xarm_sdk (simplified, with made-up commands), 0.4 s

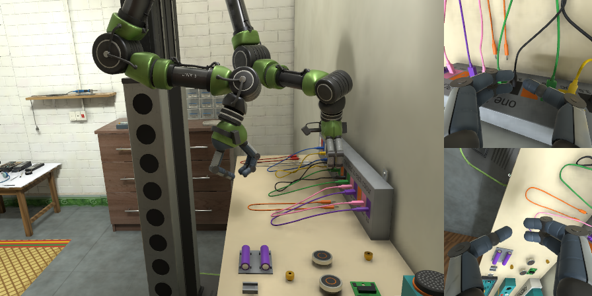R 181 -253 912, 15 8 -99, 79 59 17, 17, tips 0 -17 129, 12 17 131, -12 16 130. L 430 -90 884, 5 -28 -96, -5 96 -28, 13, tips 0 16 129, 12 -14 131, -12 -15 131. Base. Camera 320 -1067 1225, -21 94 -27, 98 20 -5
right.set_servo_cartesian([180.5, -252.6, 911.6, 170.3, 1.5, 126.3])
right.set_gripper_position(112)
right.move_thumb(0.0, -17.4, 129.4)
right.move_index(11.5, 16.6, 130.6)
right.move_middle(-11.5, 16.0, 130.5)
left.set_servo_cartesian([429.8, -90.0, 883.7, -163.7, 2.0, -176.7])
left.set_gripper_position(90)
left.move_thumb(0.0, 15.5, 129.4)
left.move_index(11.5, -14.5, 130.7)
left.move_middle(-11.5, -15.2, 130.9)
base.move(0.0, 0.0, 0.0)

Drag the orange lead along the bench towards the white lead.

right.set_servo_cartesian([180.5, -226.9, 894.8, 167.5, 1.0, 108.8])
right.set_gripper_position(111)
right.move_thumb(0.0, -17.2, 129.3)
right.move_index(11.5, 16.5, 130.7)
right.move_middle(-11.5, 15.9, 130.1)
left.set_servo_cartesian([384.1, 14.9, 904.9, -167.7, 2.5, -182.6])
left.set_gripper_position(85)
left.move_thumb(0.0, 15.3, 129.3)
left.move_index(11.5, -15.0, 130.3)
left.move_middle(-11.5, -15.4, 131.1)
base.move(-0.1, 0.0, 0.0)
